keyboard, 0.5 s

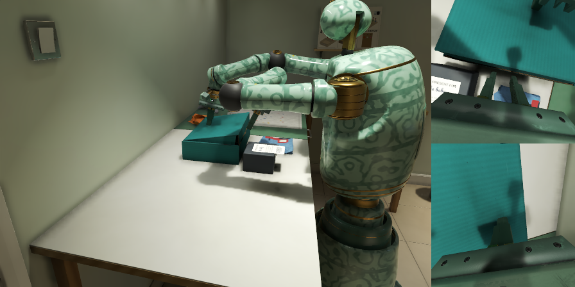R -30 380 1224, -19 98 6, -96 -20 21, 0. L 141 366 1141, -39 91 10, 22 -1 97, 30. Base. Camera 1266, 0 37 93, 100 0 0

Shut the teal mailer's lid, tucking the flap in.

R> d1 f4 L> a11 r17 s22
